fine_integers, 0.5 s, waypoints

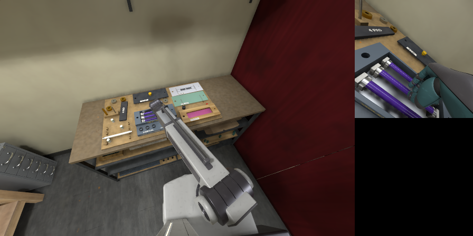R 669 291 895, 0 0 -100, 98 20 0, 4, tips 15 39 122, 24 60 122, 6 56 123, -9 31 79, -18 32 71. Base. Camera 28 165 1658, 60 -6 -80, -9 -100 0
66947,29111,89527,-19793,-24360,41,416,1477,3891,12177,2363,6023,12240,609,5591,12267,-851,3128,7865,-1794,3186,7064,0,0,0

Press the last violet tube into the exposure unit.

66863,29103,89013,-19755,-24312,122,0,1504,3936,12239,2345,5900,12262,613,5595,12340,-851,3130,7750,-1801,3284,7049,-2,-29,0
